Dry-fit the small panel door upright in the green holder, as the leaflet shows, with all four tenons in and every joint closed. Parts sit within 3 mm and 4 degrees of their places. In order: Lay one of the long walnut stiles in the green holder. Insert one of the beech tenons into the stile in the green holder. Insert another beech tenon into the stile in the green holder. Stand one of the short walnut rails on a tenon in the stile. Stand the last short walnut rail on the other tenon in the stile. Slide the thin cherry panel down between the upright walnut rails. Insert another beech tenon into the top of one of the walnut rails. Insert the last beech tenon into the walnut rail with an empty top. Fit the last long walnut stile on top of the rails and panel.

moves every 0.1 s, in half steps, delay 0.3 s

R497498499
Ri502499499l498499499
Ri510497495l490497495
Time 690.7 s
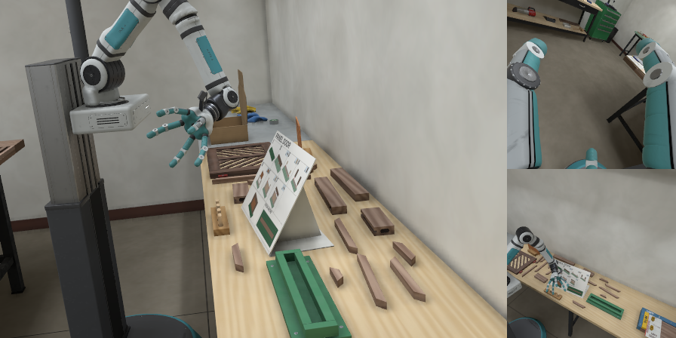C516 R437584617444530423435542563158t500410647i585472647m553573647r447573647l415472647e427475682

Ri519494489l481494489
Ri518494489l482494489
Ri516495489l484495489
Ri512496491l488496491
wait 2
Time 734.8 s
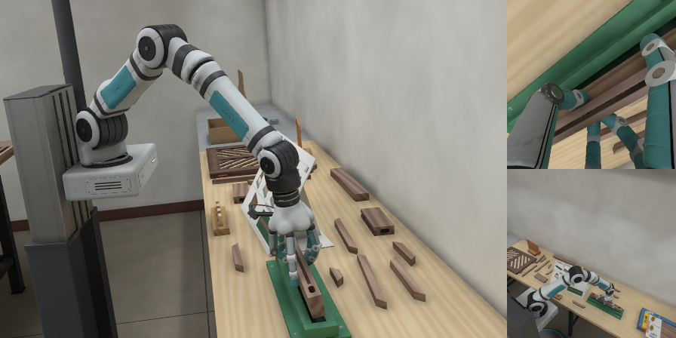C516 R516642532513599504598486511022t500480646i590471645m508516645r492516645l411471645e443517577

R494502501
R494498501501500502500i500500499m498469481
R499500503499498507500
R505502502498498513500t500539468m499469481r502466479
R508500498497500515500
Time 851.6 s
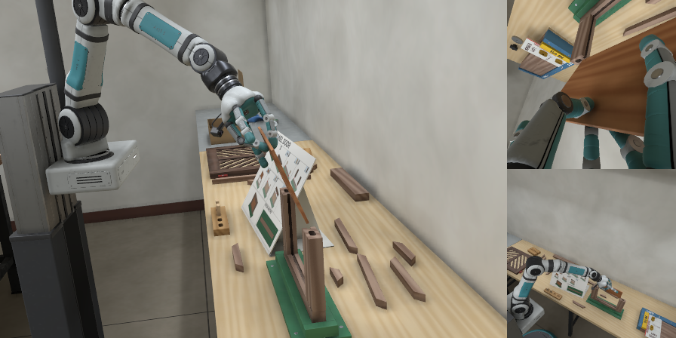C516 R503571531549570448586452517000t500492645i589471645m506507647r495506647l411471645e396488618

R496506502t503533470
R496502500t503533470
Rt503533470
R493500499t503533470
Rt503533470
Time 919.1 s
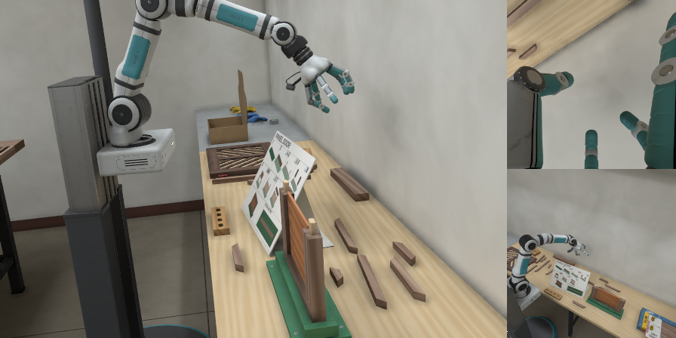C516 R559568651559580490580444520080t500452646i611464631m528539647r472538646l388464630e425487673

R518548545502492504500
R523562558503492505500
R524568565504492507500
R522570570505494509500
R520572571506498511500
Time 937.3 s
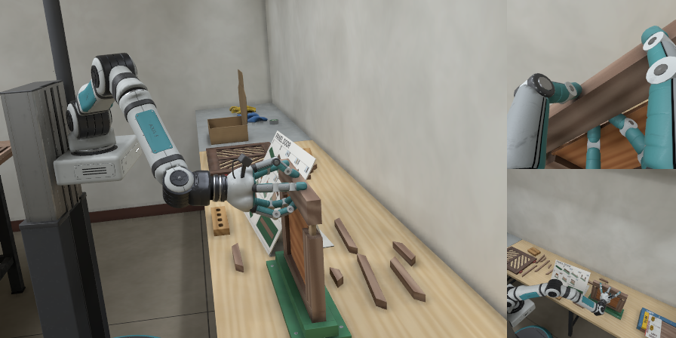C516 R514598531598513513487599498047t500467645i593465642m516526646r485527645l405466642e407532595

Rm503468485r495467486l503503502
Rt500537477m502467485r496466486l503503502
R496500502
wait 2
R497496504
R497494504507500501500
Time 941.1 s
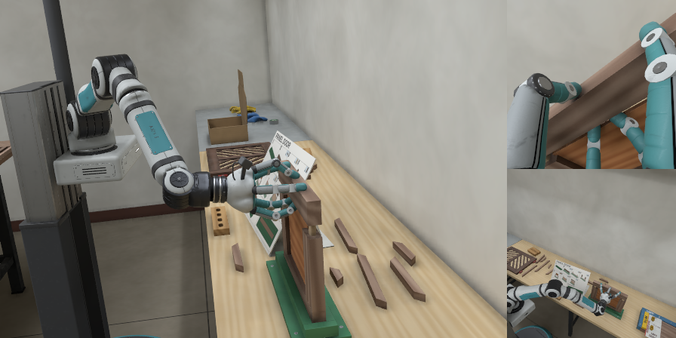C516 R514598531598513513486599502047t500467645i592461642m518526646r485527646l410469644e407532595

R496496502504500500500
R497496504
hold
hold
R499498503500500500500
hold
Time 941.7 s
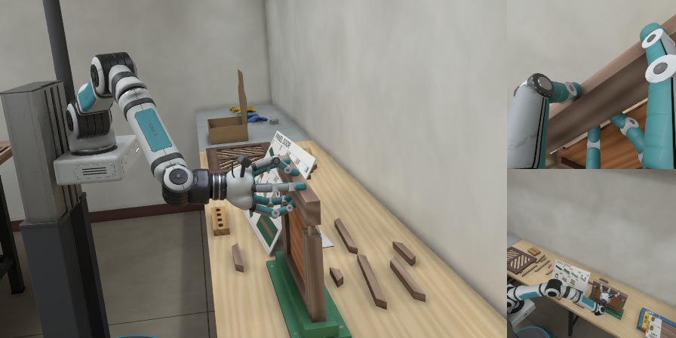C516 R514597531598513513486599505047t500467645i593462642m518526646r485527646l410468644e407531595

R499500503500500500500
R499502503
R499504503
R499506503502500499500
R499508503
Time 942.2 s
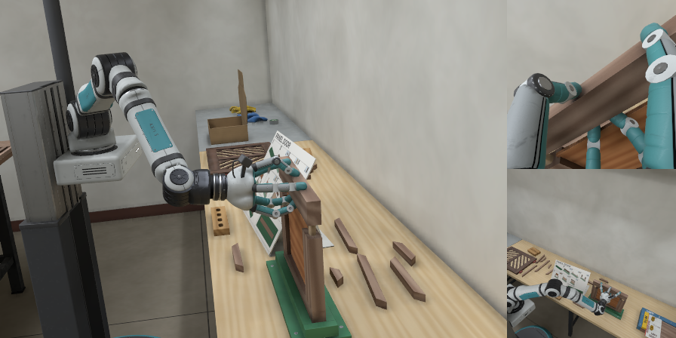C516 R515597532598513513486599503047t500467645i593462642m518526646r485527646l410468644e407531595

R499510503
R497512504
R499496503500500500500m500468485r496466485
R499496503503500501500t500539475
Rt500540473m500467484
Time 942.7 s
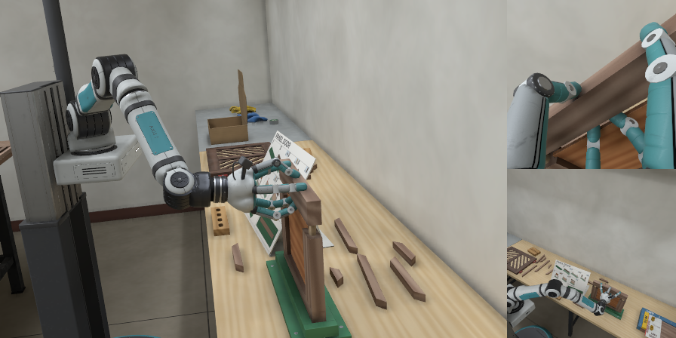C516 R515598532598512512487599502047t500466645i592461642m518525646r484526645l410467644e408533594

Rt500539474r496465484
hold
hold
R496496502505498502500
R496494502
R496492502
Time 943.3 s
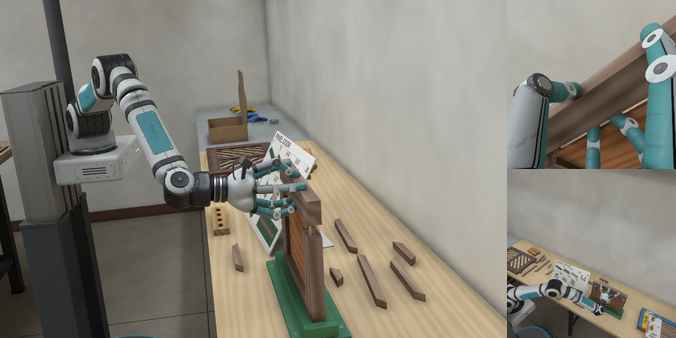C516 R515598532598513512487599501047t500467645i593462642m518525646r485527645l410468644e408532595

R496490502
R495490503504498500500
R495492503
R496494502t500540473m499466484
hold
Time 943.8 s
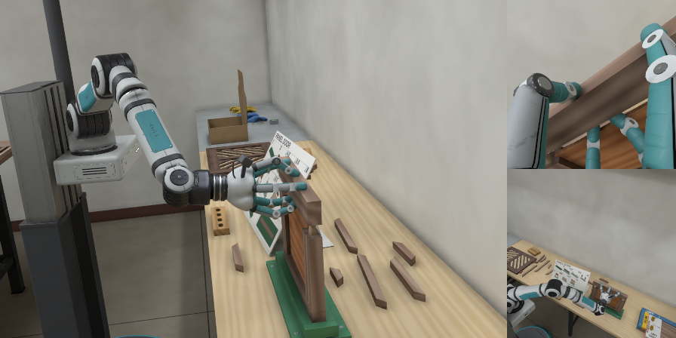C516 R514597532598513514486599503047t500467645i593463642m517526646r484526645l410467644e407532595

hold
Rt500539474
R496498502
R496500502500500500500
R496502502
R496504502500500500500
R496506502
R496508502
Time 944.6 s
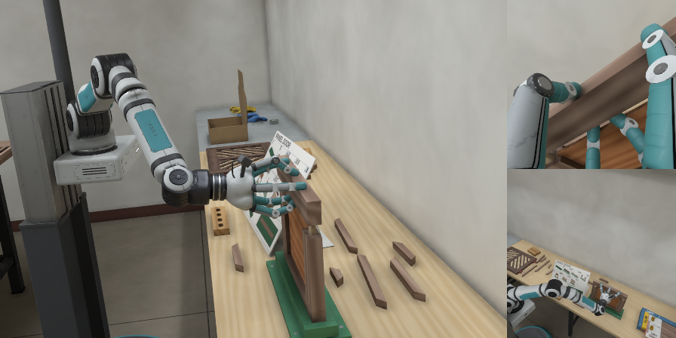C516 R514597531598513514486599503047t500467645i593463642m517526646r484527645l410467644e407532594

R496508502
R496510502
R496512502
R498496501503500501500
hold
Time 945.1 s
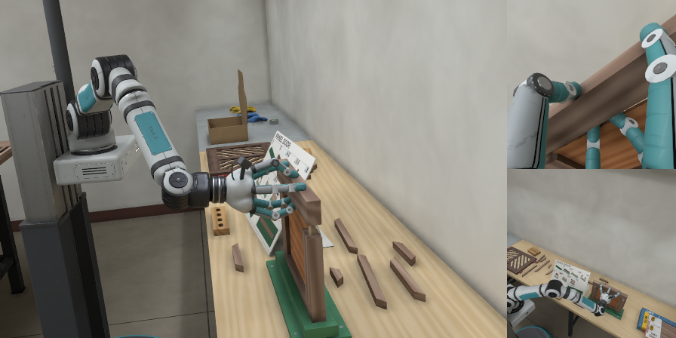C516 R514598531598512514487599501047t500466645i592462642m517525646r484526645l410467644e407533594

hold
hold
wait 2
R497496504505502502500
R497494504
R497492504
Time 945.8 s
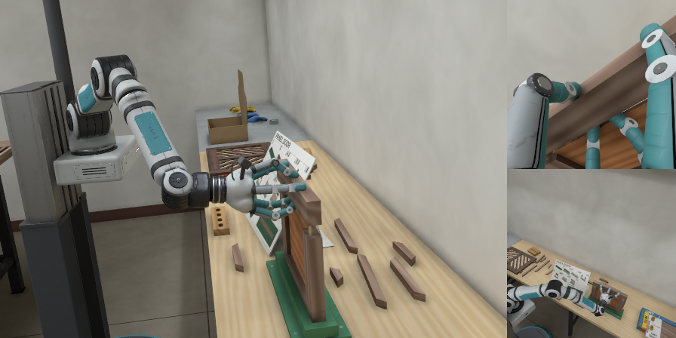C516 R514598531598513514487599501047t500467645i592462642m517525646r484526645l410467644e407533594

R499492503504502500500t500538475m500467485
R499490503
hold
hold
hold
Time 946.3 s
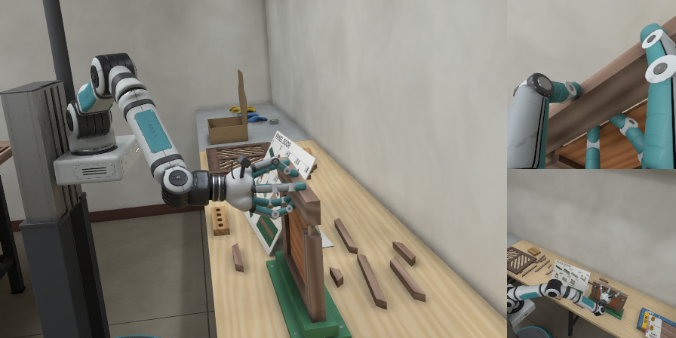C516 R514597531598513513487599503047t500467645i592463642m517526646r484526645l410467644e407531595

R499494503r496466485
R498496501497500499500
R500498500
R498500501t500539474
R498502501
R496506502t500538475r496466485
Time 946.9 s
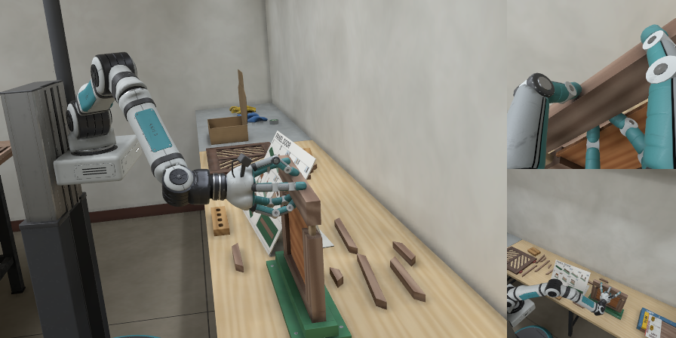C516 R514597531598513513487599502047t500467645i593464642m517526646r484526646l410466644e407531595

R496508502500500500500
R498508501
R498506501
R499508503
R497506504
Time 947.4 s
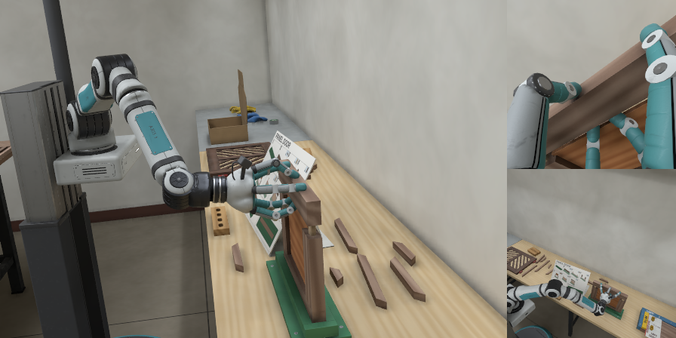C516 R514598531598513513487599500047t500467645i592463642m517526646r484526646l410467644e408533594

hold
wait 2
R498500501
R499496503
R497492504
R497488504507500501500
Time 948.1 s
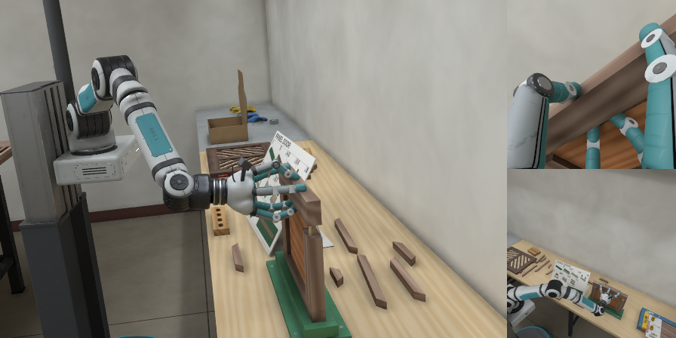C516 R514599531598513512487599499047t500467645i592461642m517525646r484527646l409468644e408533594

R497484504507500501500
R497482504507500501500
R497486504
R497490504
R497492504
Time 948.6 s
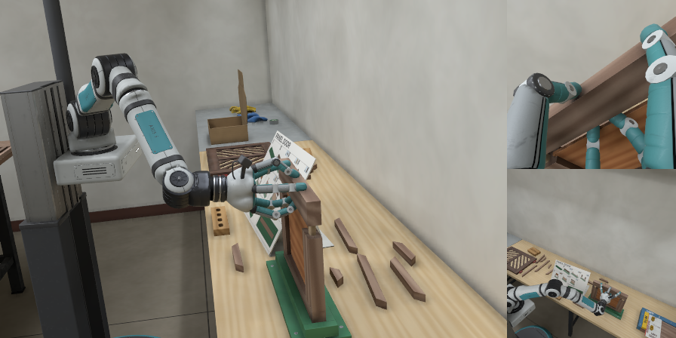C516 R514597531598513513487599502047t500467645i593464642m517526646r484527646l410467644e407531595

R497494504502500499500
hold
hold
hold
R496498502497500499500
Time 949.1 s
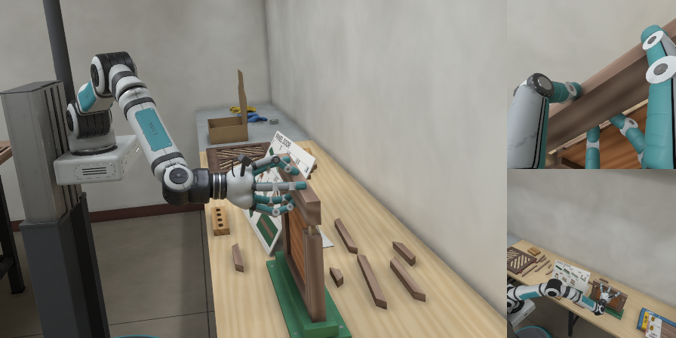C516 R514596532598513513487599504047t500467645i593464642m517526646r484527646l410466644e407531595

R497498504496500500500
R497500504
R499502503497500499500
R499506503
R497506504
R496506502
R496508502
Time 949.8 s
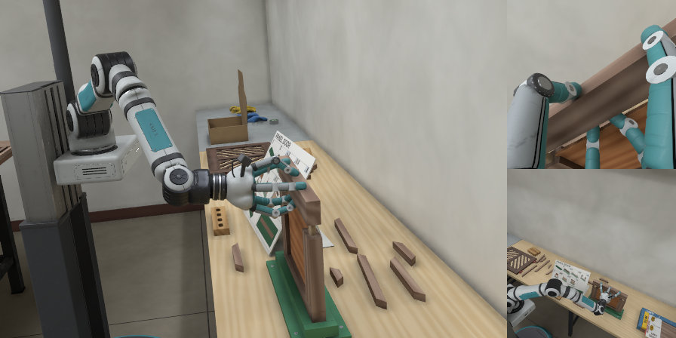C516 R514597532598513512487599501047t500467645i593464642m517526646r484527646l410466644e407531595

R498508501
R498510501
hold
R499496503501500502500
hold
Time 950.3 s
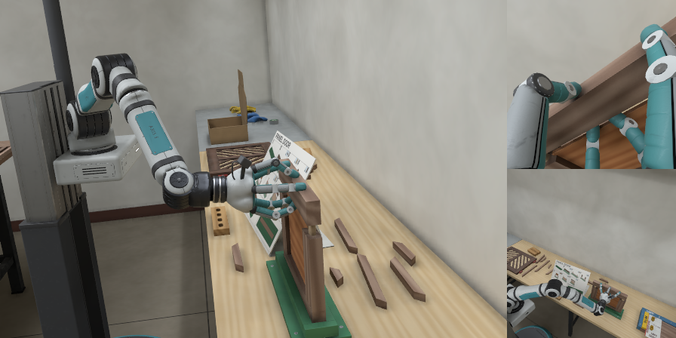C516 R514598532598512512488599500047t500467645i592463642m517525646r483526646l410466644e408532594

hold
R496498502
hold
hold
R497496504504500500500
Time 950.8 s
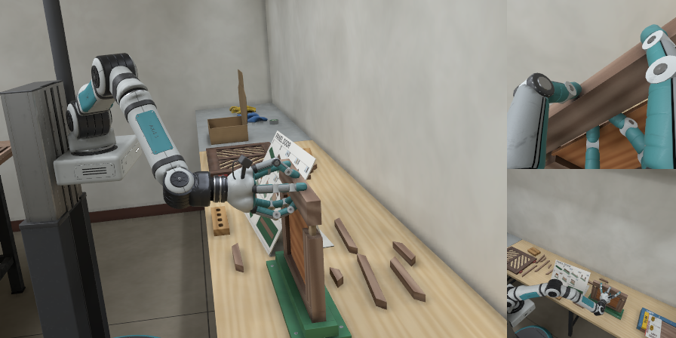C516 R514598532598513512487599499047t500467645i592464642m517526646r483526646l410466644e408532595

R497494504
R496492502
R498490501
R498488501503498501500
Rt500537476m501467485
R496492502502500499500
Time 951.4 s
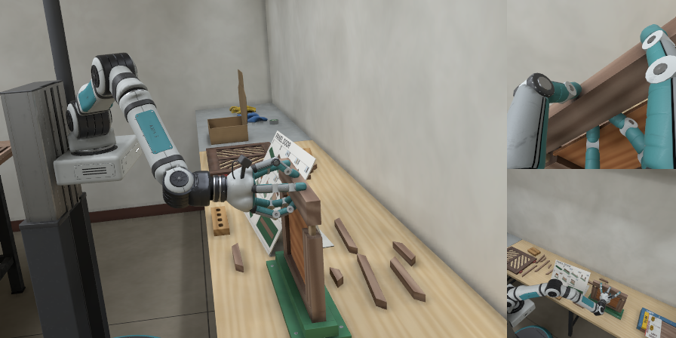C516 R514598532598513512487599501047t500467645i592464642m517526646r483526646l410466644e407531595

hold
hold
hold
R498496501
R500498500
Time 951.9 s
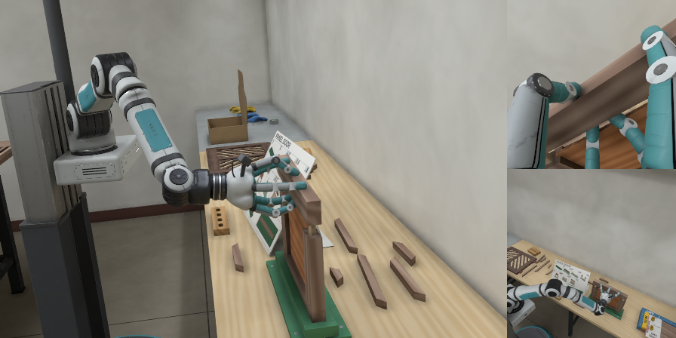C516 R514596532598513513487599502047t500467645i592464642m517526646r483526646l410466644e407531595

R500500500497500499500
R498502501
R498504501
R496506502
R497508504
R499508503
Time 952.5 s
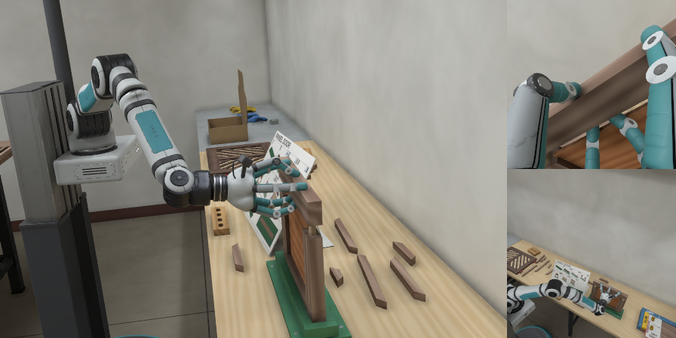C516 R515597531598513513487599501047t500467645i592464642m517526646r483526646l410466644e407532594

R499508503
R498506501
R498506501
hold
hold
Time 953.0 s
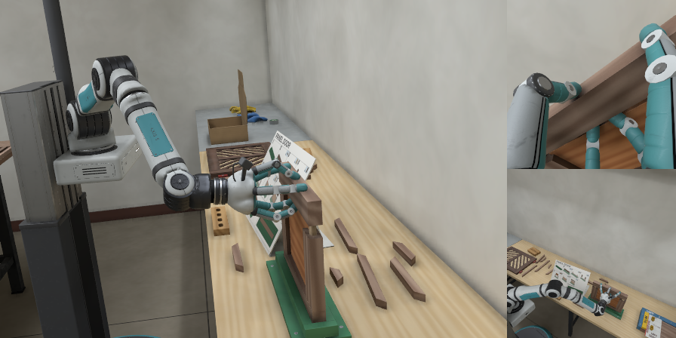C516 R515599531598513513488599498047t500467645i592462642m517525646r484526646l409468644e408534594

R497502504
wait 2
R499498503508500502500
R497496504
R497492504510500501500
R496490505510500501500
R496488505510500501500
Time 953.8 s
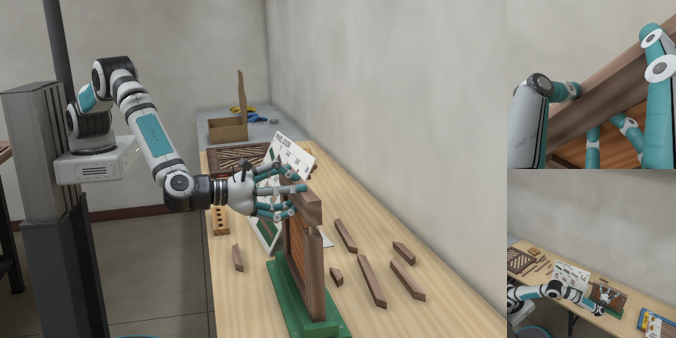C516 R515599531598513513487599499047t500467645i592462642m517525646r484526646l409468644e408533594

R497488504510500501500
R497490504
hold
hold
hold
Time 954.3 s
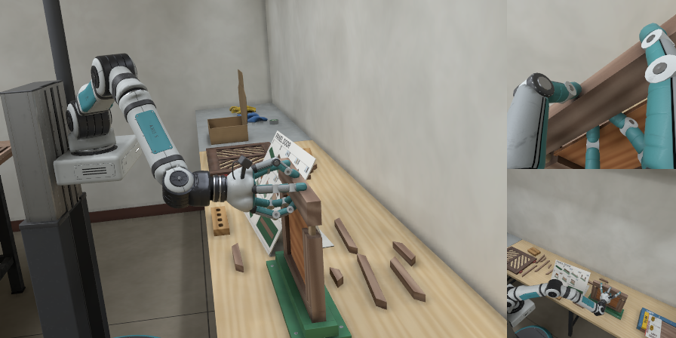C516 R514597531598513513486599503047t500467645i592462642m517525646r484526646l409467644e407532595

R497496504
R496496505
R496496505500500500500
R495500503
R495502503
R496506502
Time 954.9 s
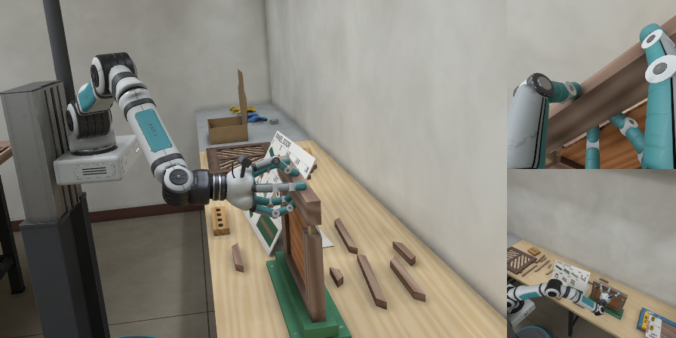C516 R514597532598513513486599503047t500467645i592463642m517526646r483526646l410467644e407531595

R497508504
R497508504
R497510504
R497512504
R499496503500500500500
